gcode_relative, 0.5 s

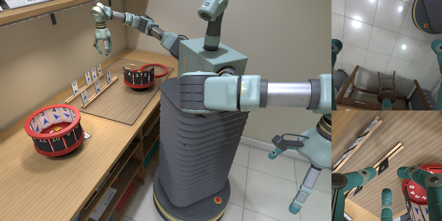R 366 -611 227, -1 0 -100, -88 47 1, 39, tips 0 -28 146, 24 14 146, -23 13 146. L 164 587 340, 0 0 -100, 0 -100 0, 142, tips 0 82 147, 71 -41 147, -71 -41 147. Base. Camera 587 713 759, -36 -71 -61, -90 43 3

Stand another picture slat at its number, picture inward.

T1 G91 G1 X24.7 Y-47.9 Z-59.2 A0.2 B0.2 C-10.4 S38.6
